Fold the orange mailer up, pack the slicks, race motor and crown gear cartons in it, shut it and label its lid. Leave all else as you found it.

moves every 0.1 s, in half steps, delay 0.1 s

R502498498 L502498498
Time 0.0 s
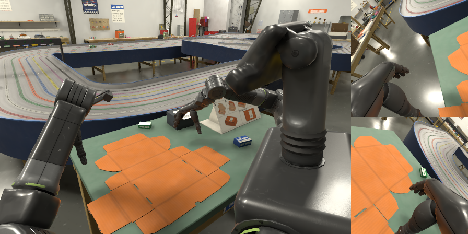C524 R515605451500600500415500552096t515488623i521606624m504606625r487607622l472604602e612575450 L427588377500600500585500448096t515512623i521394624m504394625r487393622l472396602e447578294

R502490498 L502490498
R501476496e498492498 L503476495e510496508
R501458496502500502500e497480496 L503458495502500502500e519486513
R503446495e497468494 L503444495e525472513
R503440495e493466495 L503440495e525464515
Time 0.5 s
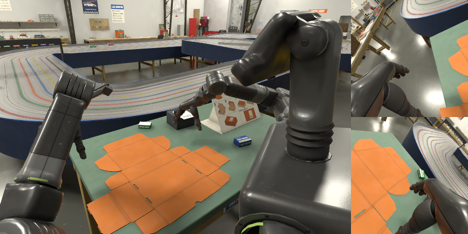C524 R516596450499600501415499552096t515488623i521606624m504606625r487607622l472604602e612572450 L427579376499600501585501448096t515512623i521394624m504394625r487393622l472396602e450575296

R500440498e491466496 L502440498e523460516
R498446498e491468496 L500448498e521460512
R500456498e495468495 L498458498e520462506
R500454498e497468494 L498456498e520462506
R500454498500500500500e495468495 L500456498e520464510
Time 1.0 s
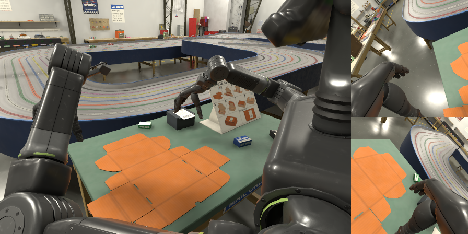C524 R516585451500600500415499552096t515488623i521606624m504606625r487607622l472604602e611563449 L427568377500600501585501448096t515512623i521394624m504394625r487393622l472396602e455565299

R500454498e493470495 L500456498500500500500e521466512
R500464498e495474495 L500466498e520472510
R500478498500500498500e497484494 Le518486511
R499494496e495498497 L500496498500500500500
hold
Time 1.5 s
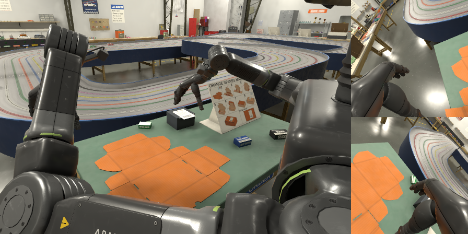C524 R515578451500600500415501552096t515488623i521606624m504606625r487607622l472604602e609558447 L427561377500600500585500448096t515512623i521394624m504394625r487393622l472396602e459559301

hold
hold
R502494498
hold
B496501492
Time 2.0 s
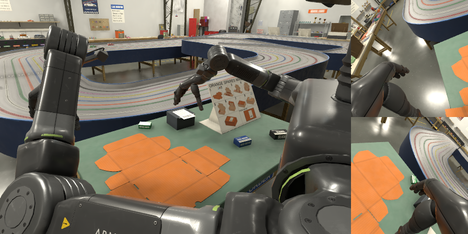C524 R515578451500600500415500552096t515488623i521606624m504606625r487607622l472604602e609558447 L427561377500600500585500448096t515512623i521394624m504394625r487393622l472396602e459560301

B488503476
B478506458
B470508443
B466509435
B465510432
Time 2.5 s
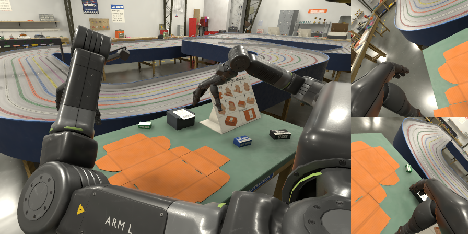C524 R544578449500600500424500564096t515488623i521606624m504606625r487607622l472604602e637558431 L446561389500600501576500435096t515512623i521394624m504394625r487393622l472396602e466560309

B468510437
B473508447
B481505463
B490502481
hold
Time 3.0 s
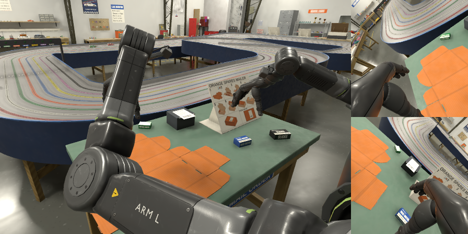C524 R575578441500600500435500576096t515488623i521606624m504606625r487607622l472604602e662558409 L467561398500600501565501424096t515512623i521394624m504394625r487393622l472396602e474559317

hold
hold
hold
hold
hold
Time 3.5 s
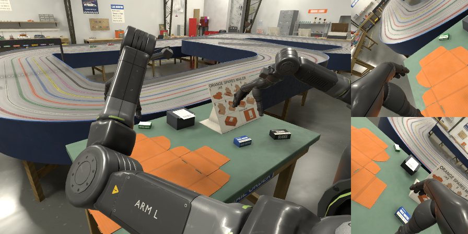C524 R574578442500600500435500576096t515488623i521606624m504606625r487607622l472604602e662558410 L466561399500600500565500424096t515512623i521394624m504394625r487393622l472396602e474559317

hold
hold
hold
hold
R491506483501486504500t500504501i500496501m500496500r500496500l500497502 L504514477504514501500t500496501i500504501m500504500r500505500l500503502
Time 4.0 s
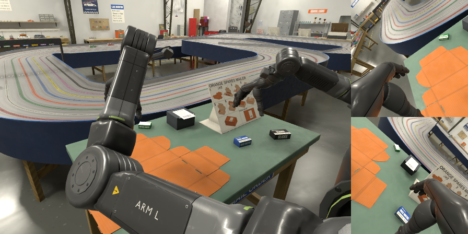C524 R574578442500600500435500576096t515488623i521606624m504606625r487607622l472604602e662558410 L466561399500600500565500424096t515512623i521394624m504394625r487393622l472396602e474560317

R481518473502470508500t500510501i500490501m500490500r500490500l500493504 L508532456508530500500t500490501i500510501m500510500r500510500l500507504
R475524466504462509500t500511501i500488501m500488500r500488500l500491504 L507544444508538500500t500490501i500512501m500512500r500512500l500509504
R473522467504462509500t500513500i500488500m500488500r500488500l501491504 L508542446508538500500t500488500i500512500m500512500r500512500l501509504
R475524468502462510500t500512500i500489500m500488500r500488500l501492503 L510542447508538500500t500488500i500511500m500512500r500512500l501508503
R476526470502462508500t500512500i500489500m500488500r500488500l500491502 L510544447510538498500t500488500i500511500m500512500r500512500l500509502
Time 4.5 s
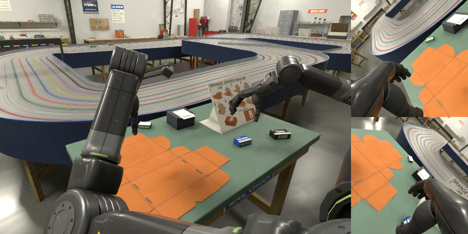C524 R568584435493600501416494553070t515504624i521589626m504590625r488590622l473593608e666559407 L469571388500600507540507408071t515496624i521411626m504410625r488410622l473407608e469574301

R476524470502464508500t500513500i500489500m500488500r500488500l500488501 L508542447510538498500t500487500i500511500m500512500r500512500l500512501
R473524468502464510500t500512500i500489500m500488500r500488500l500486500 L508542446508538500500t500488500i500511500m500512500r500512500l500514500
R473524468502462510500t500510500i500488500m500488500r500488500l500487500 L508542446508538500500t500490500i500512500m500512500r500512500l500513500
R475524468502462510500t500509500i500495500m500495500r500495500l500494500 L510542447508538500500t500491500i500505500m500505500r500505500l500506500
R475524468502462510500t500502500i500495500m500495500r500495500l500496500 L508542447508538498500t500498500i500505500m500505500r500505500l500504500
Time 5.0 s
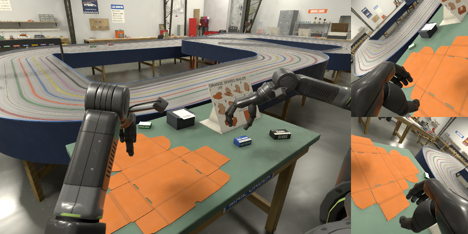C524 R561591427485599498403485520036t515522624i521572626m504573625r488573622l472574609e666563406 L472584374503599515504515401036t515478624i521428626m504427625r488427622l472426609e468585282

R476524470502464510500t500503500i500497500m500497500 L508542447508538498500t500497500i500503500m500503500
R474524470504464509500t500502499i500496499m500498499 L508544447510538500500m500501500
R474524470504462509500t501514497i500492498m500496499 L509544449510538500500t501486497i500508498m500504499
R476526470502462508500t500502500i500498500m500499500 L509544449508538500500t500498500i500501500m500501500
R476526472502462508500t501508499i500496500m500497500 L509542449508538500500i500499500
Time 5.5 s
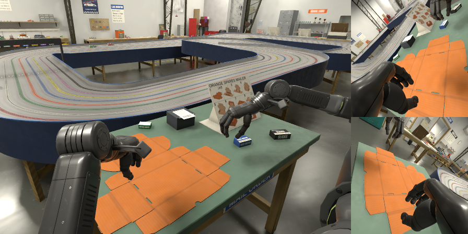C524 R554598419478597494403478487023t515529623i521566625m504568625r488570622l472572609e661569407 L474595361509597521471523407024t516472624i521434625m504431625r488430622l472428609e470591265

R479528474502462508500t499494502i500504501m500501501 L509544451508538500500i500496501
R481532475502464510500 L508550458508536498500
R481550477502466508500 L508564466508534498500
R481572477499470506500 L509582474506532499500
R486592482499474506500e471544489 L511596486506528497500
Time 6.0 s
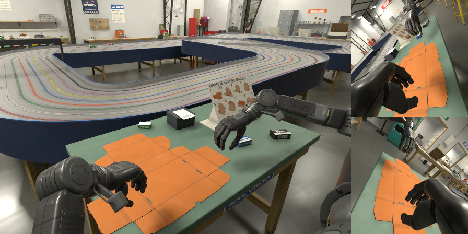C524 R549609414474596488412472461029t515525625i521569625m504569626r488570622l472572609e654579406 L477609353516596524447529420030t515475624i521431626m504431625r488430622l472428609e475596255

R491598487499478504500e475542487 L511600496504524497500
R497564494499486504500e484528491 L508564500502514498500
L504528499
R502500500
hold
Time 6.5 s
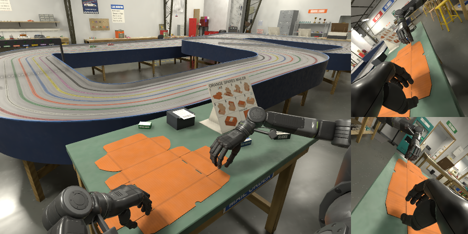C524 R548623412473595484418469452029t515525625i521569625m504569626r488570622l472572609e650585404 L478623353520595524439531427030t515475624i521431626m504431625r488430622l472428609e478600256

R502498498
hold
hold
L500496500
hold
L500496498
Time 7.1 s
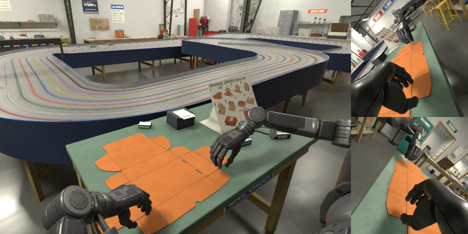C524 R548623412473595484418469452029t515525625i521569625m504569626r488570622l472572609e650585404 L478623353520595523439531427030t515475624i521431626m504431625r488430622l472428609e478600256

hold
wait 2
R500510500 L502510502
R498522498 L503522506
R497530496 L505530507
R498526498 L503528506
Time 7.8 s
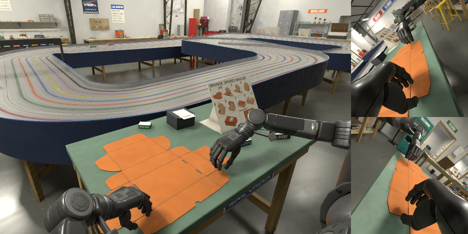C524 R548627412473595484418469452029t515525625i521569625m504569626r488570622l472572609e650587404 L478626354520595523439531427030t515475624i521431626m504431625r488430622l472428609e479601257

R498516498 L503518504
R500506498t500499500
L502504500500502500500
Lt500502500
Rt501498500
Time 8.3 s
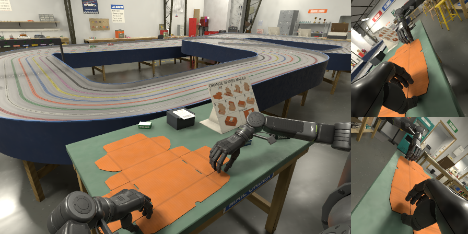C524 R548628412473595485418469452029t515526624i521569625m504569626r488570622l472572609e649588403 L479628354520595523439531427029t515474624i521431626m504431625r488430622l472428609e480602257

R497506496 L505504503
R493506493t501497500 L509504506502500500500
R488506488500500500500 L514506509t500502501
R485506487 L514506511
R488506488 L512506510
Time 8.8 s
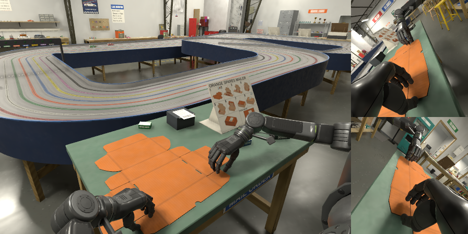C524 R546628410473595485418470452031t515523624i521569625m504569626r488570622l472572609e648588404 L480628355519595524439531427031t515477624i521431626m504431625r488430622l472428609e480602258

R490506492
R495504493 L507504505
R497498494t502503501 L505498503t501498500
R497490496496500503500t502504500 L505492503502500498500
R497484496t502504500 L502486502503500495500t502497500
